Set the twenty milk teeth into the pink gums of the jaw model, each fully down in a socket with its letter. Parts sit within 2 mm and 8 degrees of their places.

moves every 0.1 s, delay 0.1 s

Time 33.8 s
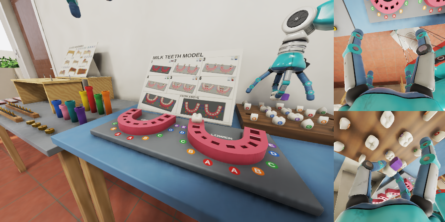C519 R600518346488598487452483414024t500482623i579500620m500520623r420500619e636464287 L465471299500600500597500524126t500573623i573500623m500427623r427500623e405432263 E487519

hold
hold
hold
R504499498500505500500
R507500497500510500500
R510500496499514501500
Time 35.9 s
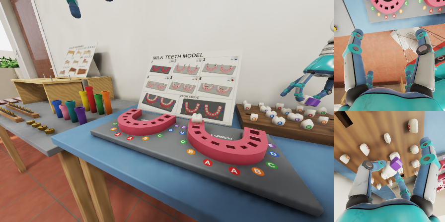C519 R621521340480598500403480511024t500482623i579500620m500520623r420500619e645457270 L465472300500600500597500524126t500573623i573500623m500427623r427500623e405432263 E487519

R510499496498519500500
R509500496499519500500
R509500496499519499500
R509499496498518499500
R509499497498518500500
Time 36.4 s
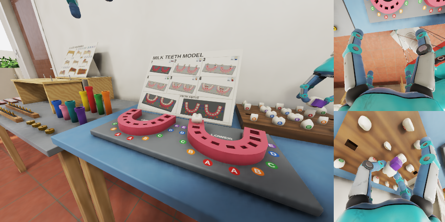C519 R625522338482598504411482542024t500482623i579500620m500520623r420500619e646456267 L465472299500600500597500524126t500573623i573500623m500427623r427500623e405432263 E487519

R508500497498519500500
R508500497498519499500
R508500497498518499500
R508500496498518499500
R507499496498519499500
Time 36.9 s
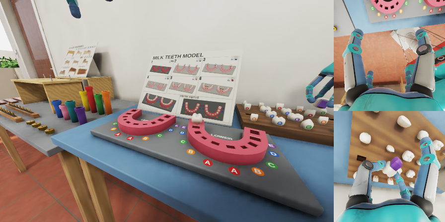C519 R630522337485599506432485572024t500482623i579500620m500520623r420500619e647454264 L465472299500600500597500524126t500573623i573500623m500427623r427500623e405432263 E487519

R507499497498519499500
R507499498498518499500
R506500498497518499500
R506500497497519498500
R506499497498519498500
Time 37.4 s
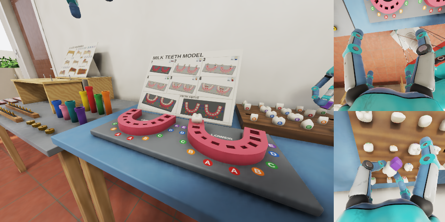C519 R634523336490599506461490592024t500482623i579500620m500520623r420500619e647454262 L465472299500600500597500524126t500573623i573500623m500427623r427500623e405432263 E487519

R505499498498519499500
R505499498498519499500
R505499498498518498500
R504499498497518498500
R504499498497518499500
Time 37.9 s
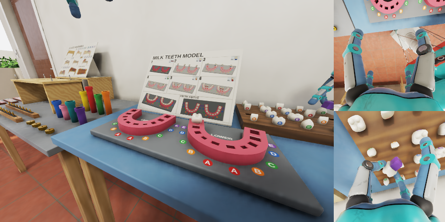C519 R637523335496600505496495600024t500482623i579500620m500520623r420500619e647453262 L465472299500600500597500524126t500573623i573500623m500427623r427500623e405432263 E487519

R504499499498519499500
R503500498498519498500
R502500498497518498500
R501499499497517498500
R501498500498514498500
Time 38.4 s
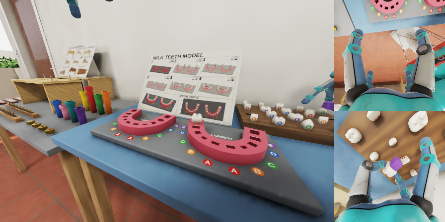C519 R639523334500600501532499595024t500482623i579500620m500520623r420500619e647454263 L465472299500600500597500524126t500573623i573500623m500427623r427500623e405432263 E487519

R501498499499510499500
R500499499499505500500
R500499499
hold
hold
hold
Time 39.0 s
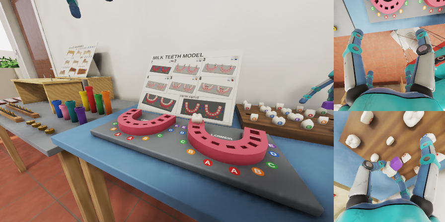C519 R639523334502600499543500590024t500482623i579500620m500520623r420500619e647455265 L465472299500600500597500524126t500573623i573500623m500427623r427500623e405432263 E487519

R501505499
R502512498
R502515498500501500500
R501513499
R500510499
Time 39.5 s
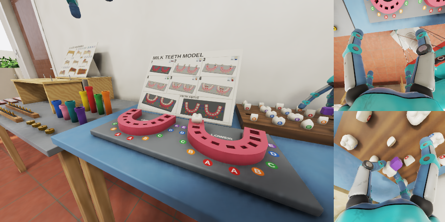C519 R639529334502600499544500590024t500482623i579500620m500520623r420500619e647456265 L465472299500600500597500524126t500573623i573500623m500427623r427500623e405432263 E487519

R500507499
R500505500
R500503500
hold
hold
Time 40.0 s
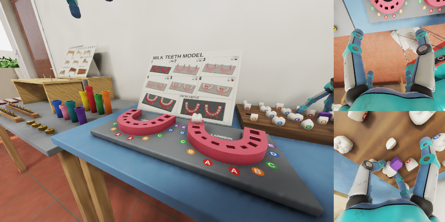C519 R639533334502600499544500590024t500482623i579500620m500520623r420500619e647457266 L465472299500600500597500524126t500573623i573500623m500427623r427500623e405432263 E487519

hold
Rt500504499m500494498
Rt500501500m500499500
Rt500498500m500501500
Rt500497500m500503500
Rt500496499m500504499
Rt500492499i505500497m500508499r495500498
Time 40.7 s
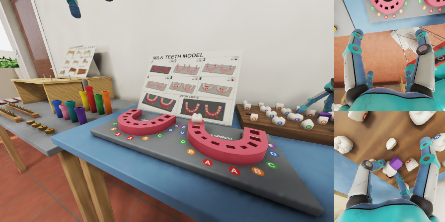C519 R639533334502600499544500590028t500480624i579500620m500521624r420500619e647457266 L465472299500600500597500524126t500573623i573500623m500427623r427500623e405432263 E487519

Rt500492500i509500495r491500495
Rt500494500i510500494r490500494
Ri509500494r489500492
Ri508500494
Ri507500495r494500495
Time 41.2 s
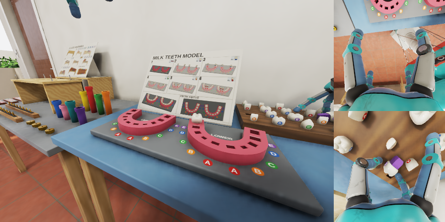C519 R639533334502600499544500590044t500471623i589500614m500529623r410500614e647457266 L465472299500600500597500524126t500573623i573500623m500427623r427500623e405432263 E487519

Ri505500496
R500498499501500502500r498500498
R501498499503500506500
R502498498505500511500i502500498
R502498498507500515500
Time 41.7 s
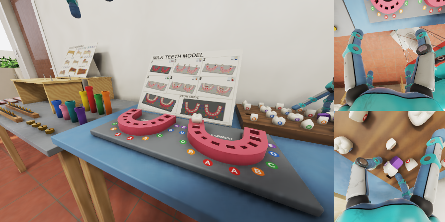C519 R639532334497600501544500590045t500471623i594500611m500529623r404500609e647457265 L465472300500600500597500524126t500573623i573500623m500427623r427500623e405432263 E487519

R502498499508500517500
R502498499509500517500
R503498499508500516500i503500497
R503498499507500514500
R501499499506500510500
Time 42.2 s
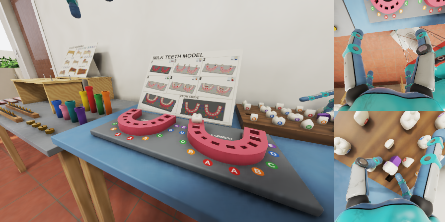C519 R640532334468593515544501590045t500471623i594500610m500529623r404500608e648454260 L465472299500600500597500524126t500573623i573500623m500427623r427500623e405432263 E487519

R500499499503500505500
hold
hold
hold
hold
R500499500501498501500t500505500i502500498m500495500
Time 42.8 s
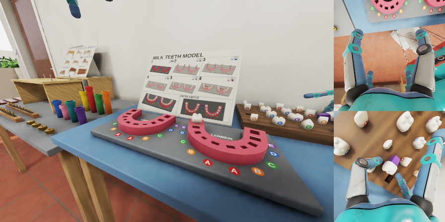C519 R640532334459589519544501590045t500471623i594500610m500529623r404500608e648454259 L465472299500600500597500524126t500573623i573500623m500427623r427500623e405432263 E487519

R499499500502496501500
R500499500501497501500t500505500
Rt500505500m500495500
Rt500505500m500495500
Rt500505500
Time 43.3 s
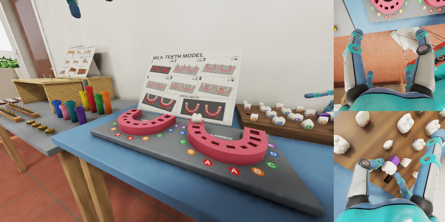C519 R640532334457588519540500592034t500477623i594500611m500524623r404500608e648455260 L465472299500600500597500524126t500573623i573500623m500427623r427500623e405432263 E487519

Rt500505500m500495500
Rt500505500m500495500
Rt500501500m500499500
Rt500504498i502500498m500494497r501500501
R500497499t500506497i499500501m500491496r504500503
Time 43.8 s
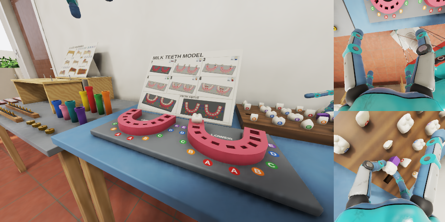C519 R640532334457588519540500592025t500482624i594500611m500520624r404500608e648455260 L465472299500600500597500524126t500573623i573500623m500427623r427500623e405432263 E487519

R500494499t500506497i497500503r505500504
R500489499t500507497i496500503m500491496r505500504
R501487499500500499500i496500503r505500504
R505489497498500495500i496500503r505500504
R510492494496500490500i496500503r506500504
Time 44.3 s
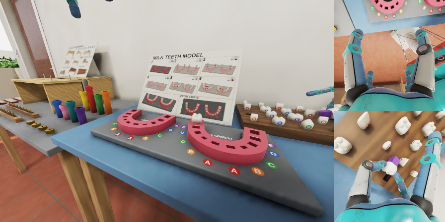C519 R640529334457588519540500592023t500483623i589500614m500519623r409500613e648453259 L465472299500600500597500524126t500573623i573500623m500427623r427500623e405432263 E487519

R519493490494500487500r506500504
R526493487493501485500r506500504
R529495485493501484500
R527498485492501484500r505500503
R521499489493501485500
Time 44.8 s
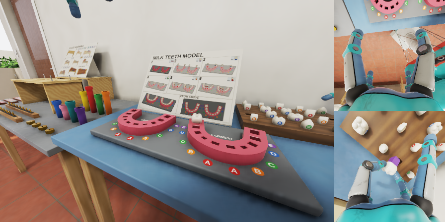C519 R651526328481598509541500591023t500483623i586500617m500519623r417500618e648450256 L465472299500600500597500524126t500573623i573500623m500427623r427500623e405432263 E487519

R514499493494501487500
R507499496496500492500
R502499499499500497500
R500499499
hold
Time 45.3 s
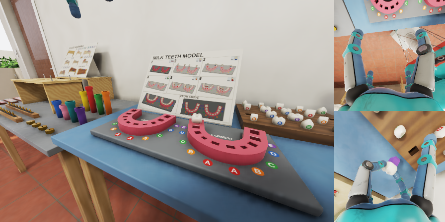C519 R659526325500600500542500591023t500483623i585500617m500519623r420500620e648450257 L465472299500600500597500524126t500573623i573500623m500427623r427500623e405432263 E487519

hold
hold
R500506498
R500514498
R500516499
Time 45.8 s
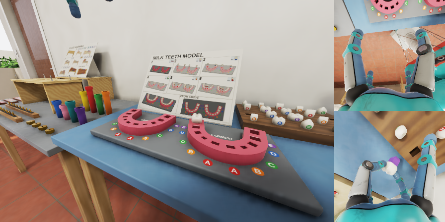C519 R659529324500600500542500591023t500483623i585500617m500519623r420500620e648451257 L465472299500600500597500524126t500573623i573500623m500427623r427500623e405432263 E487519

R500514499
R500511499
R499508499
R498502501
R496496502
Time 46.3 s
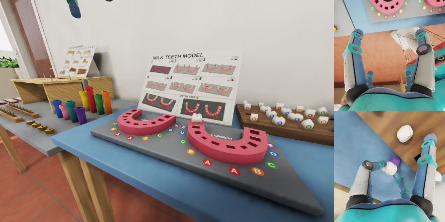C519 R658535324500600500542500591023t500483623i585500617m500519623r420500620e648453258 L465472299500600500597500524126t500573623i573500623m500427623r427500623e405432263 E487519

R495494502
R496494501
R496494501
R496494501
R496495501
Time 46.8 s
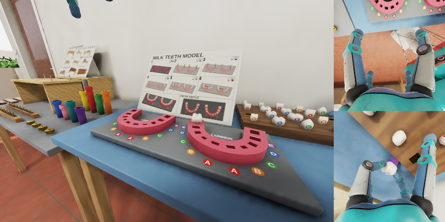C519 R656533325500600500542500591023t500483623i585500617m500519623r420500620e648452259 L465472299500600500597500524126t500573623i573500623m500427623r427500623e405432263 E487519

R496495501
R496496501
R496496501
R496497501
R496497501
